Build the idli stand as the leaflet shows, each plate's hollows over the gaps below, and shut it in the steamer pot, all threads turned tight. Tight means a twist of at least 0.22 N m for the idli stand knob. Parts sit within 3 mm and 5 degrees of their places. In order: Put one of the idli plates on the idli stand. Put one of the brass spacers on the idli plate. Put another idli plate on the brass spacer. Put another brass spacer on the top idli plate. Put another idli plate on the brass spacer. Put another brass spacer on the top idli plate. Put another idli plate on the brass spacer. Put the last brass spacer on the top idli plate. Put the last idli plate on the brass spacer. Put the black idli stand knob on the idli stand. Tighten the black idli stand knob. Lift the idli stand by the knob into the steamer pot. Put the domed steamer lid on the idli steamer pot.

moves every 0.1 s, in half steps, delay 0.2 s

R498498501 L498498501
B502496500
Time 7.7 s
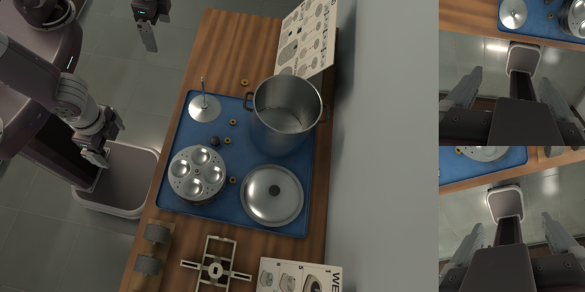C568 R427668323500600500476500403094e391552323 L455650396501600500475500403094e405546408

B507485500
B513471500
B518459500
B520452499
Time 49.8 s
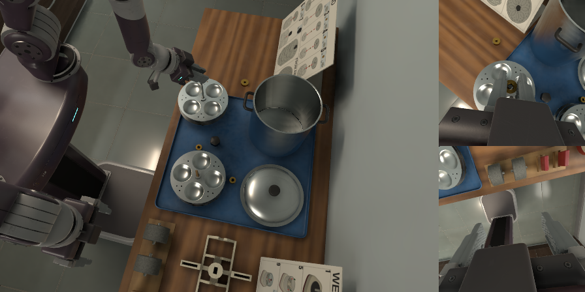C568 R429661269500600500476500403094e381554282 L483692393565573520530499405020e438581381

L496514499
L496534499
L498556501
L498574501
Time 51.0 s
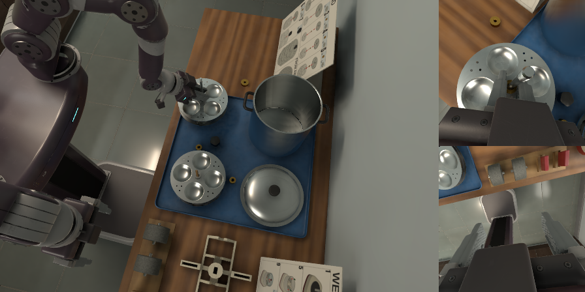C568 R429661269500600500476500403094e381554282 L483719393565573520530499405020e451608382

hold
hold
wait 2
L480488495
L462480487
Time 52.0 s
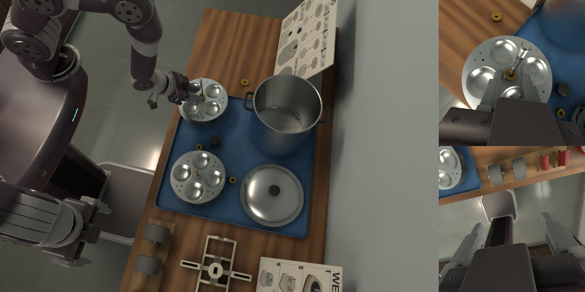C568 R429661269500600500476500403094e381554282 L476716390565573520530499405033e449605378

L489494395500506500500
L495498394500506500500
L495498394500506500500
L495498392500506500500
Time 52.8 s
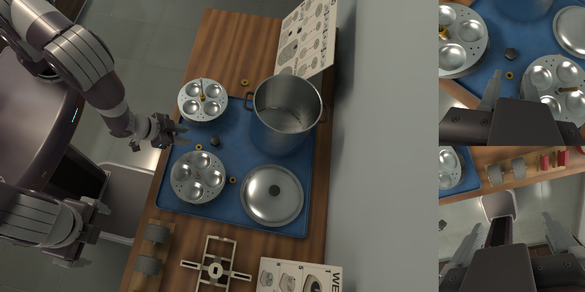C568 R428661269500600500476500403094e381554282 L469712347567573517524500403033e433602335

L512504412498506501500
L525508431500506500500
L535510466
L536510497
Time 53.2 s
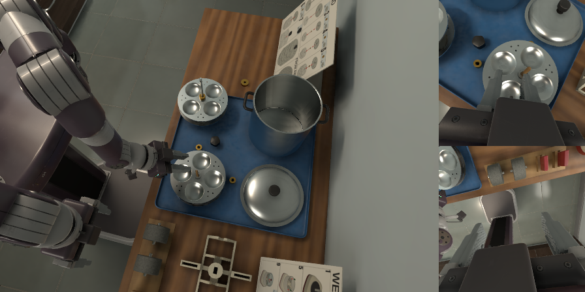C568 R428661268500600500476500403094e381554282 L470713325567573514520500402033e425603324

L522506507
hold
hold
L499496502
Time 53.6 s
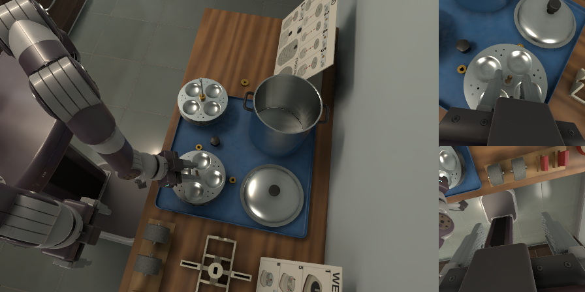C568 R429661269500600500476500403094e381554282 L477715320567573513518500402033e429606324

L501500502
L503510503
L505520505
L508528506
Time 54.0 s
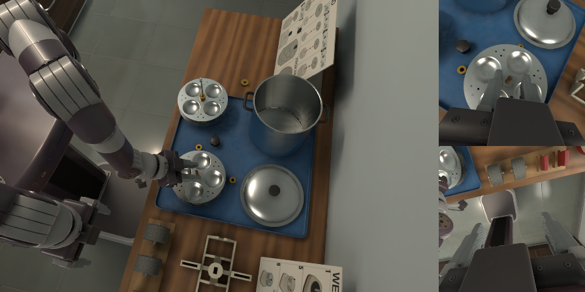C568 R428661269500600500476500403094e381554282 L477716320567573513518500402033e429607324

L508534506
L508528506
L506522507
L503512503
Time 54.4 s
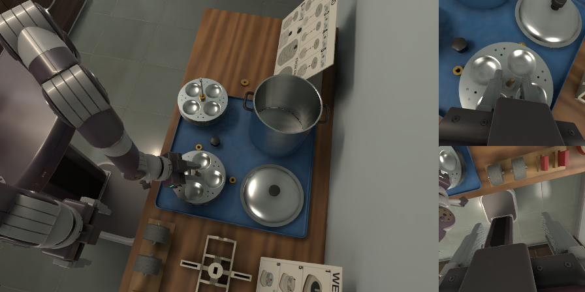C568 R429661269500600500476500403094e381554282 L479722321567573513518500402033e431612324

hold
hold
L499498502500500500468
hold
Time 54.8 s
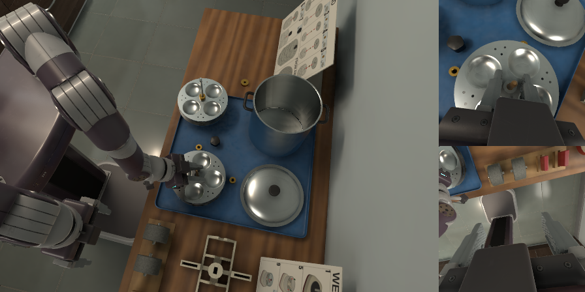C568 R428661269500600500476500403094e381554282 L480725322567573513518500402033e432615324

hold
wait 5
L501500504
hold
hold
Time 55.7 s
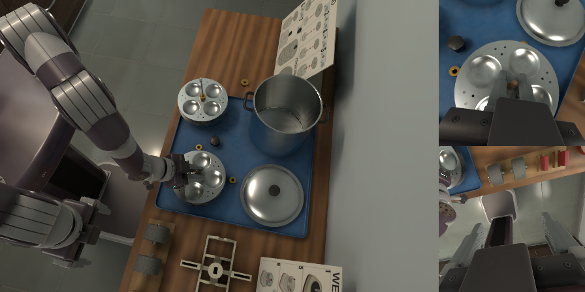C568 R428661269500600500476500403094e381554282 L480725322567573513518500402020e433615324

hold
L501478504
L501454504
L499422504500500500500
L499400504
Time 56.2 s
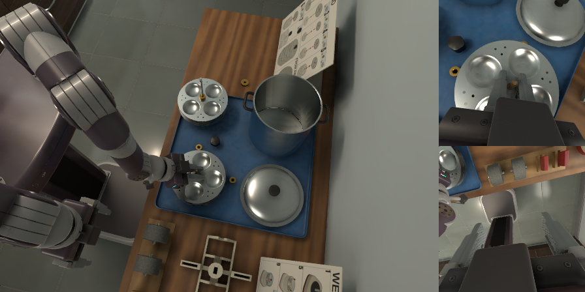C568 R429661268500600500476500403094e381554282 L480723322567573512518500402020e432613324

L500390506
L501390512
L503400536500498500500
L505414565500496500500
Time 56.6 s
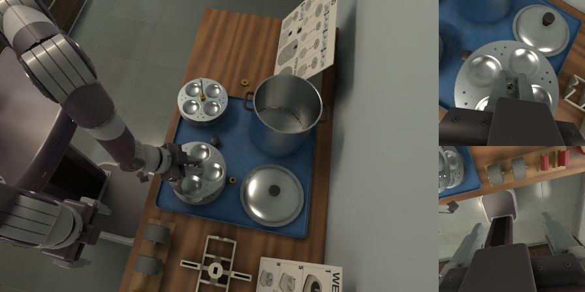C568 R428661269500600500476500403094e381554282 L480701323567573512518500402020e427590331

L504438588500494500500
L502460603501492498500
L502478611501492498500
L503490613502494499500
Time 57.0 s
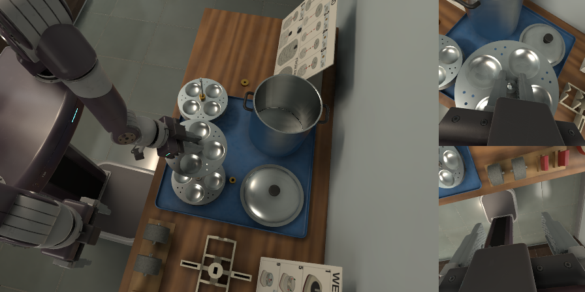C568 R428661269500600500476500403094e381554282 L481686335566574513519499402020e425578342

L503494613502494499500
L503496613500492500500
L501498614500492500500
L501498614502492499500
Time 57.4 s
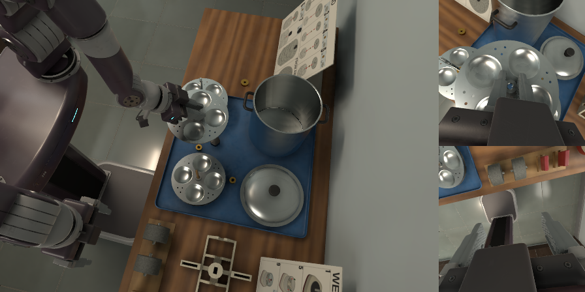C568 R429661269500600500476500403094e381554282 L482683359566573516523500403020e428574357

L501498607502494499500
L501502597500494500500
Re500502500 L499510575500494500500e517510549
L498514546
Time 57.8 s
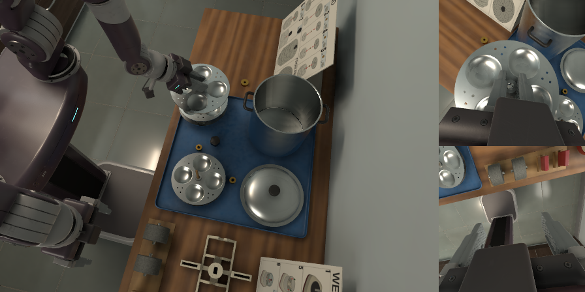C568 R429661269500600500476500403094e381554282 L483683383565573519528500404020e430574374

L497508521
hold
hold
hold
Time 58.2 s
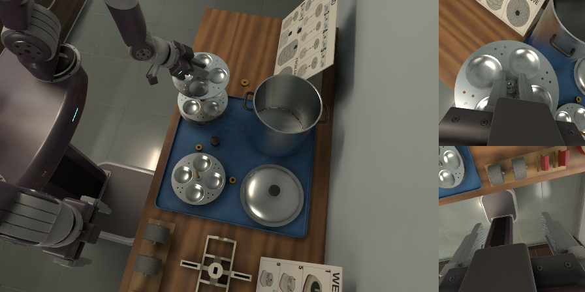C568 R429661269500600500476500403094e381554282 L484686394565573520530500405020e433576381

hold
hold
L498498499
hold
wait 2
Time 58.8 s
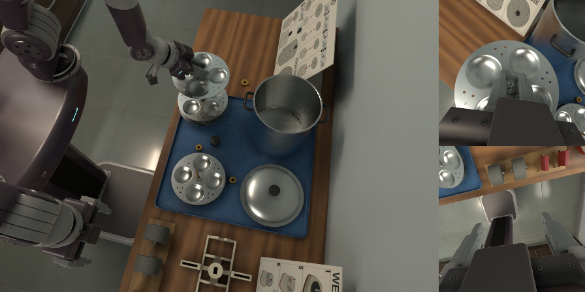C568 R429661269500600500476500403094e381554282 L484686394565573520530500405020e433576381

L498500499
L496502499
L496504499
L496506499
L498508501
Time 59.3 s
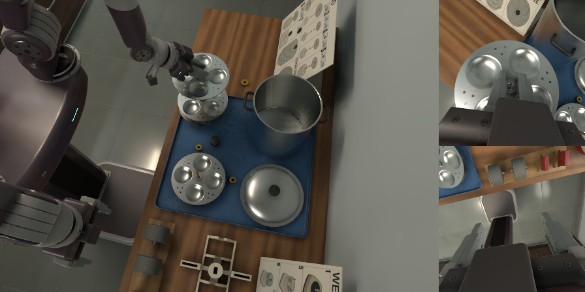C568 R429661269500600500476500403094e381554282 L483687394565573520530500405020e433576381

L498510501
L498510499
L498508499
L498506501
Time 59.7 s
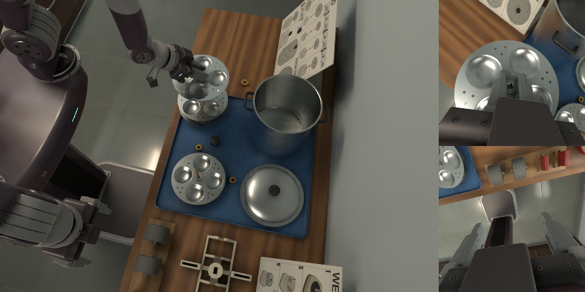C568 R429661269500600500476500403094e381554282 L483689394565573520530500405020e435578381

hold
hold
L498510501
L498526501
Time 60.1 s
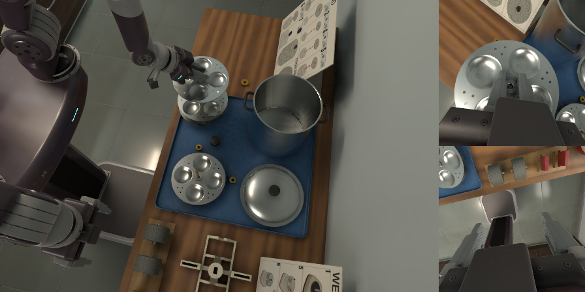C568 R429661269500600500476500403094e381554282 L483691394565573520530500405020e436580381

L498546501
L498562501
L498568501
L498564501
